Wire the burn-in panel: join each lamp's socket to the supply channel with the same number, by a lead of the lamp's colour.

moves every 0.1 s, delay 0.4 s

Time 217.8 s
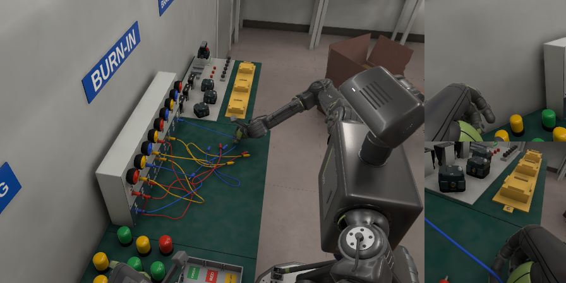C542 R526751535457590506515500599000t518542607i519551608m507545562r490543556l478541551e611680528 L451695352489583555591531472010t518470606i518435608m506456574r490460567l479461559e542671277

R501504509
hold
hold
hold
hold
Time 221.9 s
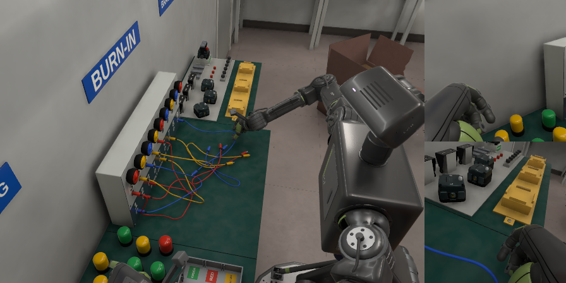C542 R524745540456590504509500600020t516522607i517571608m506544574r490540566l478539560e613674529 L451695352489583555591531472010t518470606i518435608m506456574r490460567l479461559e542671277

R497487496500494500500
R498491497500497500500
hold
hold
R500499499t500501500i500499500
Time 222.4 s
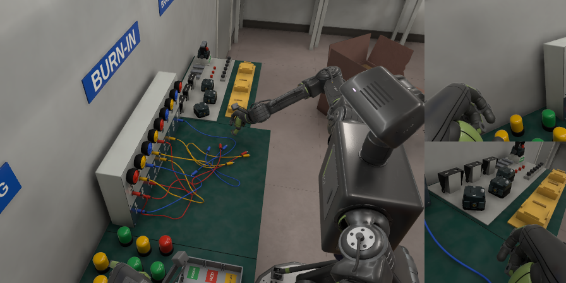C542 R521736537456590495489500599020t516522607i517571608m506544574r490540566l478539560e615667530 L451695352489583555591531472010t518470606i518435608m506456574r490460567l479461559e542671277

R498499495t501505500i501495500
R494498490
R490496483t501504500i501495500
R486495477500499500500t500502500
R481495469500495499500t500502500e482520498
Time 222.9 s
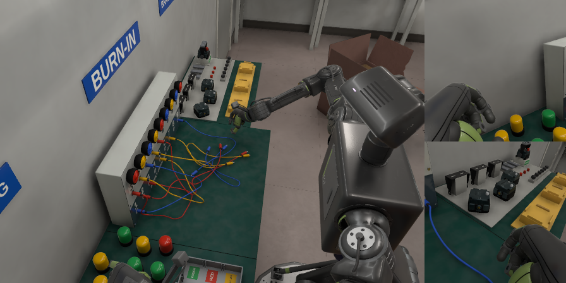C542 R520735536456590495489500599018t517523607i517569608m506544574r490540566l478539560e615667530 L451695352489583555591531472010t518470606i518435608m506456574r490460567l479461559e542671277

R477494464500490498500t500502500e479523496
R474493460501486498500t500502498i500496498m500500499r500500499l500500499e477523495
R474494458501484497500t500501500i499500500m499500500r500500501l501500500
R473492459501483498500r500500501
R474493461501483498500r500500501
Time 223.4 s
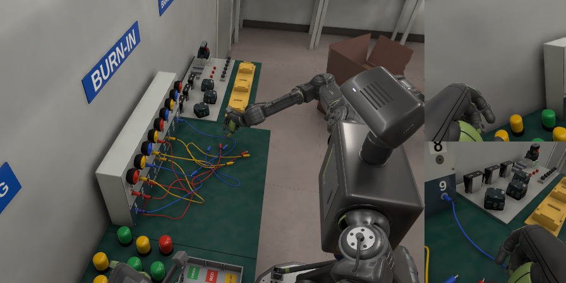C542 R510732520459591491479500598010t517529607i518564608m506544574r490540566l478539560e607677528 L451695352489583555591531472010t518470606i518435608m506456574r490460567l479461559e542671277

R477495465501485498500i500501500
R481497469501488498500
R484500475501490499500m501500500
R486503478500490499500
R488508482500491499500
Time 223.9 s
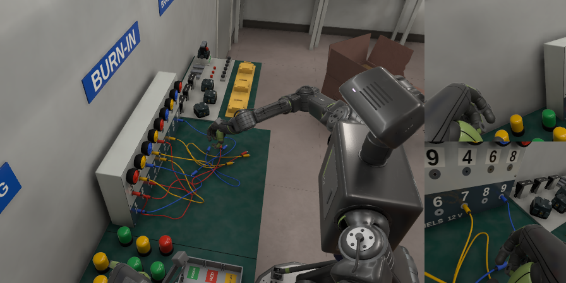C542 R497730501466592482453500588009t517530607i518565608m506544574r490540566l479539560e593688524 L451695352489583555591531472010t518470606i518435608m506456574r490460567l479461559e542671277

R490512486501492499500
R492516489501492499500
R494519492501493500500
R497523495500494500500e499505497
R498524498500496500500
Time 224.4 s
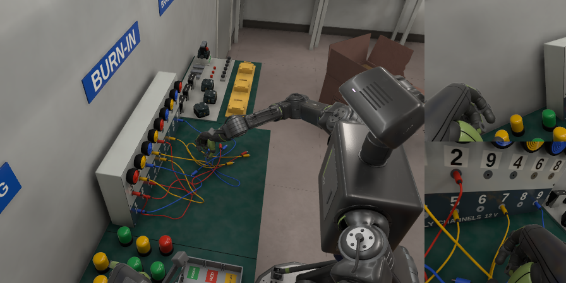C542 R490733490472594478438500579010t517530607i518565608m507544574r490540566l479539560e585694520 L451695352489583555591531472010t518470606i518435608m506456574r490460567l479461559e542671277

R499519501500498500500
R501514500500499500500
R501507500
R501502500
hold
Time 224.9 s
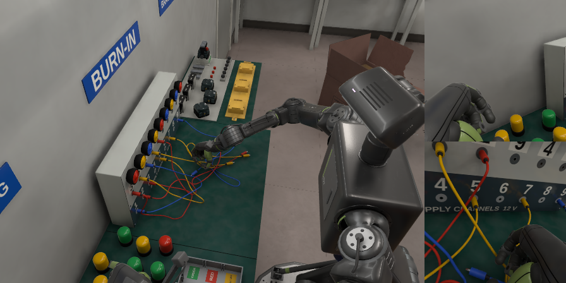C542 R487745487475594476431500572010t517530607i518565608m507544574r490540566l479539560e584697518 L451695352489583555591531472010t518470606i518435608m506456574r490460567l479461559e542671277

hold
hold
R501499501i499499501
hold
R501499502
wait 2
Ri500500499
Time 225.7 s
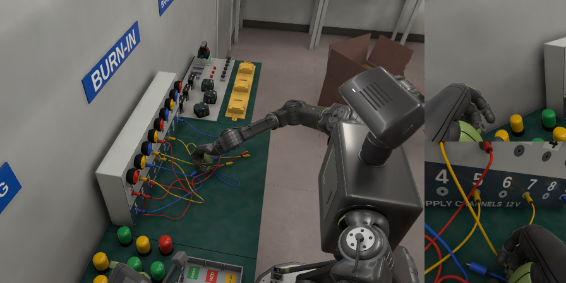C542 R487747487475594476431500572009t517530607i517564608m507544574r490540566l479539560e585698518 L451695352489583555591531472010t518470606i518435608m506456574r490460567l479461559e542671277

R500500500
R497503499
R493506498
R491509497
R491510497
R493511498500501500500
R496511499
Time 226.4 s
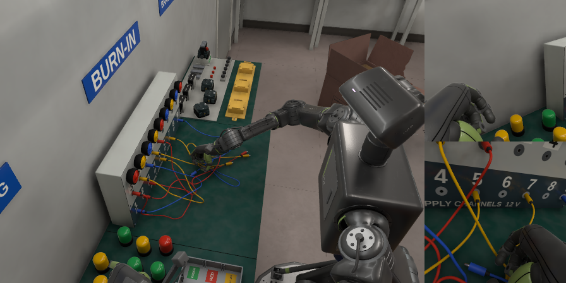C542 R486748487475594477431500572009t517530607i518564607m507544574r490540566l479539560e583699517 L451695352489583555591531472010t518470606i518435608m506456574r490460567l479461559e542671277

R498511500i499501500
R500510500
hold
Ri499501501
Ri499501502
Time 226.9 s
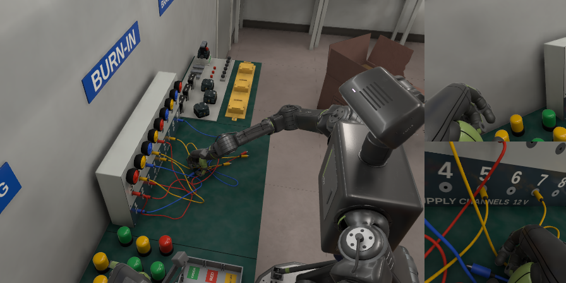C542 R482754486475594477432500573009t517530607i518564607m507544574r490540566l479539560e580702513 L451695352489582555591531472010t518470606i518435608m506456574r490460567l479461559e542671277

hold
Rt500505499i500497501
Rt500505500i500496501
Ri500495501
Ri500496500
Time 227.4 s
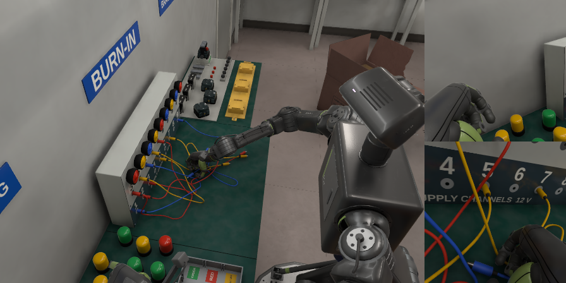C542 R481755486475594477431499573009t517530607i518564607m507544574r490540566l479539560e580703513 L451695352489582555591531472010t518470606i518435608m506456574r490460567l479461559e542671277

Ri500495500
Rt500502499i500495500
Rt500503500i500496501
Rt501499499i500500501
Rt501503498i501498499m500500499r500500499l500500499
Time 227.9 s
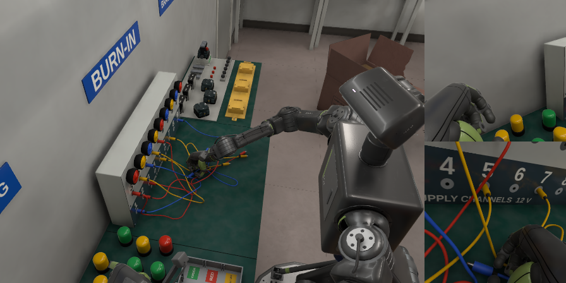C542 R481755486475594477431499573001t517534607i518558607m507544574r490540566l479539560e580703513 L451695352489582555591531472010t518470606i518435608m506456574r490460567l479461559e542671277

Rt501506496i501495497m500500497r500500497l500500497
Rt501508496i501493496
Ri501494497m500500497r500500497
Rm500500497r500500497l501500498
Rm500500497r500500497l501501498
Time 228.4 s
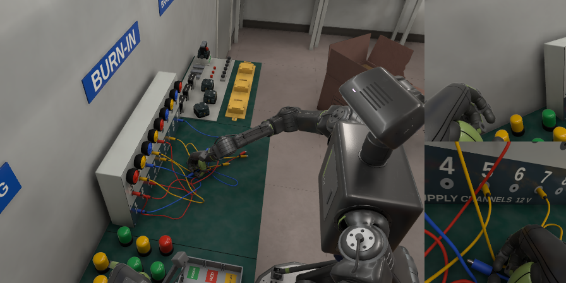C542 R481755486475594477431500573000t518536606i519554607m507544574r490540566l479539559e580703513 L451695352489582555591531472010t518470606i518435608m506456574r490460567l479461559e542671277

Rm500500497r500500497l501501498
Rm500500497r500500497l500500498
hold
Rm500500497r500501497l500500498
hold
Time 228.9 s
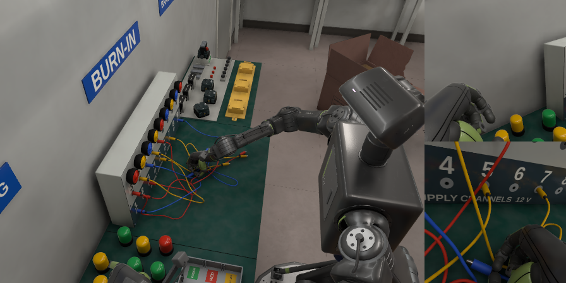C542 R482755486475594477432500573000t518537605i520554607m507544569r490540561l479540555e580703513 L451695352489582555591531472010t518470606i518435608m506456574r490460567l479461559e542671277

Rm500500498
R502501500t500503498i500497498m500500501r500500501l500500501
R502499500500500500500t500497501i499505500m500500506l500500503
R503495502t500493502i498510501m499500509r499500505l500499503
R505491504t500491503i498511502m499499507r500499505l500499506
R508486506t500494501i498509502m500500505
R509483508t500498499m500500502r500500502
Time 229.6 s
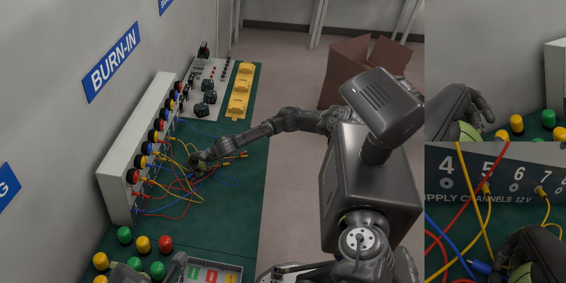C542 R482755486475594477432500573000t518537605i520554606m507544565r491541558l479540553e580703513 L451695352489582555591531472010t518470606i518435608m506456574r490460567l479461559e542671277

R508484507i500502500r500500502
R505488505i500499499
R503493502i500498500r500500502
Ri500498500
hold
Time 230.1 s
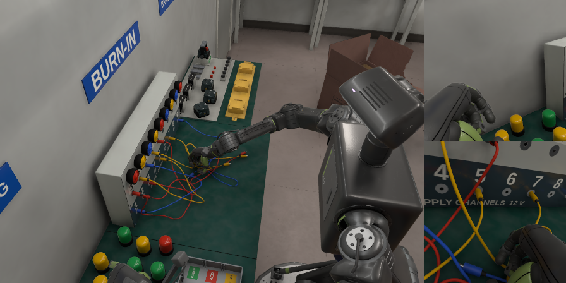C542 R485749489475594477432500573011t518529607i517567608m506543574r490540564l478539559e584699516 L451695352489582555591531472010t518470606i518435608m506456574r490460567l479461559e542671277

hold
R499500499499498499500t500502500i501498499e497496501
R498500497498496499500t500507498i501493497m500500498r500501498l500500498
R496499496498494498500t500503499i501496499m500500499r500501500l501500500
R496501494498493497500t500507497i501493497m500500497r500500498l501500498
